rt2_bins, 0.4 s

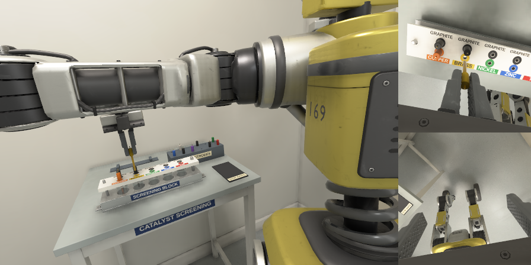R 384 -126 369, 0 0 -100, 0 -100 0, 110. L 148 511 167, 0 0 -100, 53 -85 0, 11. Base. Camera -318 195 346, 94 19 -27, 17 -98 -11

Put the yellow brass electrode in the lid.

0 128 128 128 128 128 128 0 128 128 122 128 128 128 237 128 128 128
